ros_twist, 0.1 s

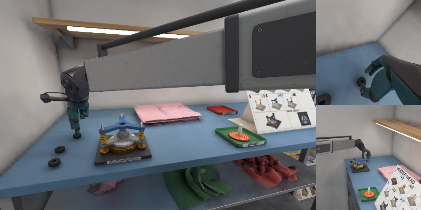R 652 634 43, 1 0 -100, 92 39 1, 38, tips 14 20 122, 24 72 123, 6 74 123, -8 29 66, -17 31 58. Base. Camera 68 422 291, 95 -18 -26, -18 -98 2

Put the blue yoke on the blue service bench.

twist: {linear: {x: -0.008, y: -0.030, z: 0.225}, angular: {x: 0.00, y: 0.00, z: 0.00}}
gripper: {position: 0.058}
thumb: {thumb_x: 0.002, thumb_y: -0.041, thumb_z: 0.000}
index: {index_x: 0.000, index_y: 0.036, index_z: 0.000}
middle: {middle_x: 0.000, middle_y: 0.041, middle_z: 0.008}
ring: {ring_x: -0.001, ring_y: 0.000, ring_z: -0.014}
little: {little_x: 0.000, little_y: 0.000, little_z: 0.000}
cmd_vel: {linear: {x: 0.000, y: 0.000}, angular: {z: 0.00}}
